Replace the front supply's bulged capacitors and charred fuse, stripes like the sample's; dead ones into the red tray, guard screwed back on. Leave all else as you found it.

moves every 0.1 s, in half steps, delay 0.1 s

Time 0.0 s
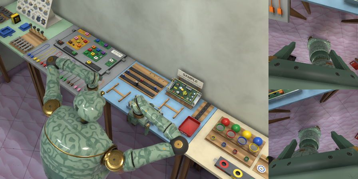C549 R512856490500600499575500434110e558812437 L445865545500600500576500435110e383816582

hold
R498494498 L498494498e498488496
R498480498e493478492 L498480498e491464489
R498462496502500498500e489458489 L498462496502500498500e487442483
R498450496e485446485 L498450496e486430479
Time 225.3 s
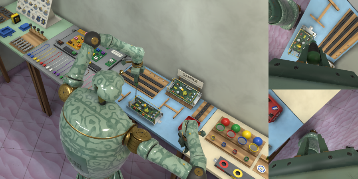C549 R578874468501600500538500408028e573811396 L510848579500600500531500595029e448758567

hold
L498500498
hold
hold
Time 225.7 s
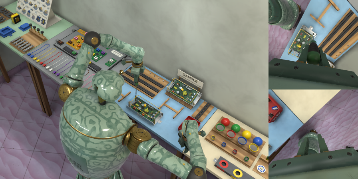C549 R578874468501600500538500408028e573811396 L510848579500600500531500595029e447758567

L496498500
L496500500
L498504500
L498508498
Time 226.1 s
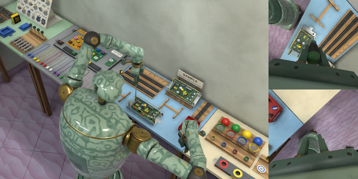C549 R578874468501600500538500408028e573811396 L510848580500600500531500595029e447758567

L500510498
L500508500
hold
L498502498
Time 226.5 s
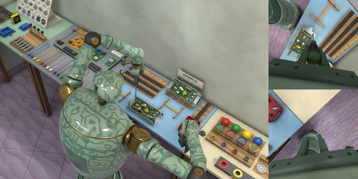C549 R578874468501600500538500408028e573811396 L510850580500600500531500595029e448759567

hold
hold
L498502496498548500500e481534545
L498502494498598500500e461564579
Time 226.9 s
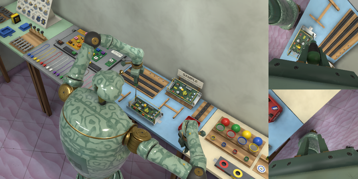C549 R578874468501600500538500408028e573811396 L510850579500600501535499594029e448759567

L496502498496616500500e463570575
L496502498496614500500e472572562
L496502496498616500500
L496502498498614500500
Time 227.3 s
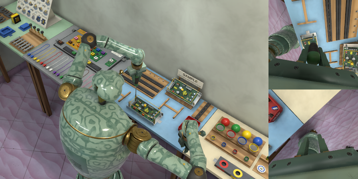C549 R578874468501600500538500408028e573811396 L510850579500600501594499534029e441772582

L496500498496616500500
L498500498498616500500
L498500498498614500500
L498502498498616502500
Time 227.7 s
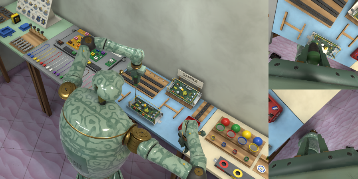C549 R578874468501600500538500408028e573811396 L509851580501600501586500449029e438782588

L498502498498614500500
L498500500498614500500
L498500500498616500500
L498502498498616500500
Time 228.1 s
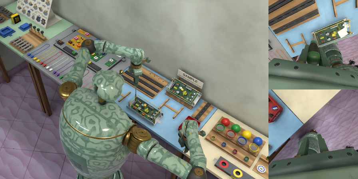C549 R578874468501600500538500408028e573811396 L509851580500600500515500401029e437791592

L500500498500614500500
L500500498500616500500
L500502500498614500500
L500500500498614500500
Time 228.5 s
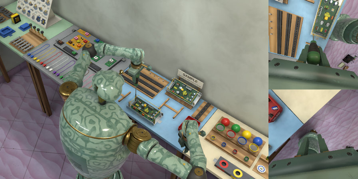C549 R578874468501600500538500408028e573811396 L509851580500600501433501426029e438800593

L502500498500616500500
L502500496500614500500
L502500496500614500500
L500500496498616498500
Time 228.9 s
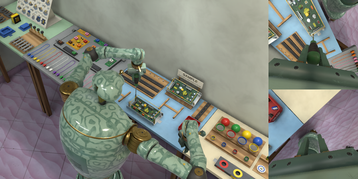C549 R578874468501600500538500408028e573811396 L510851581500600501400500504029e440808594

L500500498498616498500
L502500496498616500500
L502500496498614500500
L500502496498612498500e502516498
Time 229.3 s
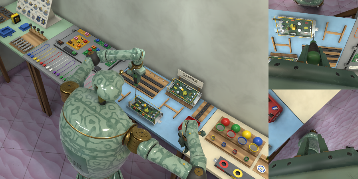C549 R578874468501600500538500408028e573811396 L510851580500600501440499580029e442816593

L500502494498614498500e498504500
L500502494498616498500e500506500
L500502494498614500500e500502500
L498502494498616500500
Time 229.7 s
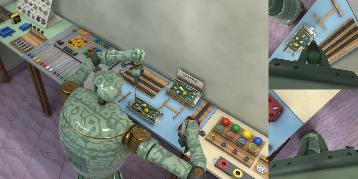C549 R577874468501600500538500408028e573811396 L510851580500600501512499599029e442818593

L498502496498616500500
L498502496498608500500
L498502496496568498500
hold
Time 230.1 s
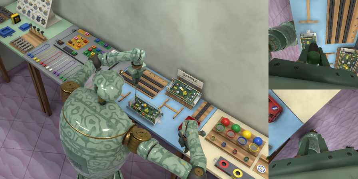C549 R578875468501600500538500408028e573811396 L510851580500600501586500551029e444822592

hold
L500502496498500500500
L500500496
L500492496
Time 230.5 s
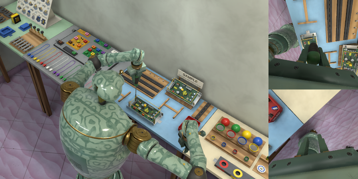C549 R578874468501600500538500408028e573811396 L510851580500600501588499547029e444823592

L500484496496492500500
L500484498496456500500
L500490500500418500500
L500494502500400500500
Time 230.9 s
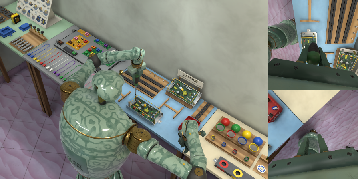C549 R578874468501600500538500408028e573811396 L510849579500600499581500559029e444820592

L500496502500396500500
L500498502500398500500e490470505
L498500502500400500500
L498500502498398500500
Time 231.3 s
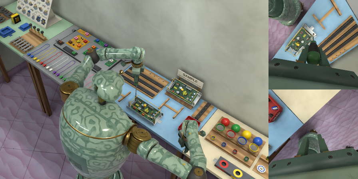C549 R578875468501600500538500408028e573811396 L510849580500600500506500600029e441812593

L500498502498404500500
L500498502500440500500
hold
hold
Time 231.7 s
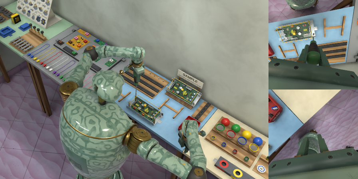C549 R578874468501600500538500408028e573811396 L510849580501600500453500588029e440806594

L498498498500500500500
hold
hold
L500500500
hold
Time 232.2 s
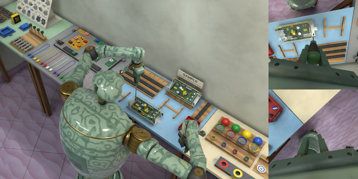C549 R578874468501600500538500408028e573811396 L510849580501600500453500588029e440806594

hold
L498502500
L498506502
L498512502
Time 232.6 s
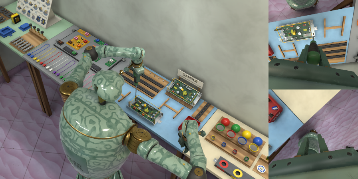C549 R578874468501600500538500408028e573811396 L510849580501600500453500588029e440806594

L500512500
hold
hold
L500502498500528500500
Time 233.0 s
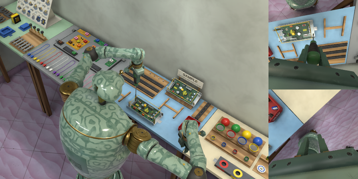C549 R578874468501600500538500408028e573811396 L510851581500600500453500588029e440807594

L500502498500558500500
L500502498500568500500
L500502498500566500500
L498502498500542498500
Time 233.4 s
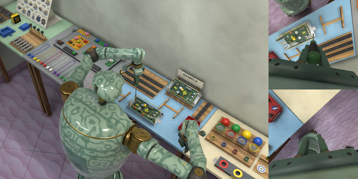C549 R578874468501600500538500408028e573811396 L510851580500600500478500597029e441810594

hold
L500502498500506500500
hold
L500500498
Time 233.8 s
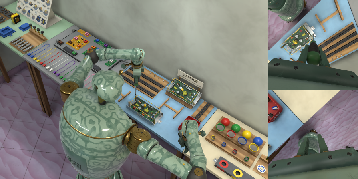C549 R577874468501600500538500408028e573811396 L510851580500600500501500600029e441812594

L498492500
L498480500500494500500
L500472498500456500500
L500476496500414500500
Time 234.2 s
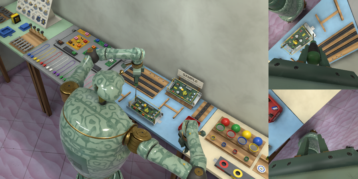C549 R578875468501600500538500408028e573811396 L510851581500600500501500600029e441811594

L504478494498396500500
L507476487498390500500
L514482475500390502500
L520490465500392502500
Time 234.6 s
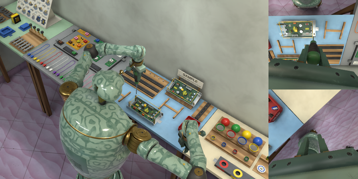C549 R578874468501600500538500408028e573811396 L511845579500600499440501580029e440799593

L525496460500390500500
L525498458500392500500
L525498456498392500500
L525498456498392500500
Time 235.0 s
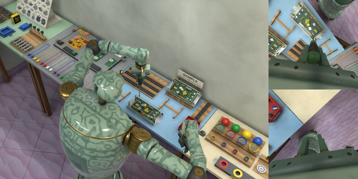C549 R578874468501600500538500408028e573811396 L516843570500600500400500499029e446788588

L525498456500390500500
L525498456500392500500
L527498454498392500500
L527498454498390500500
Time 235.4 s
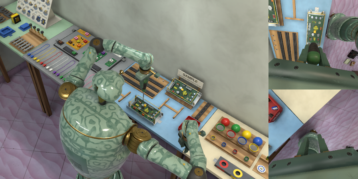C549 R578874468501600500538500408028e573811396 L521843562500600500427500432029e453778580

L527498454500390500500
L527498454500390500500e533482462
L527498454500390500500e532500474
L529498454498390500500e532506476
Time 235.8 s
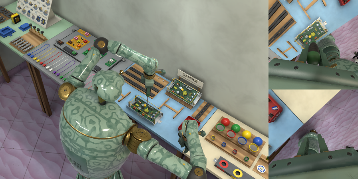C549 R578874468501600500538500408028e573811396 L528843550500600500511500401029e460771570

L529498454498390500500e532508476
L529498456500392500500e531512478
L527498458500392500500e531516480
L525500460500390498500e529518482
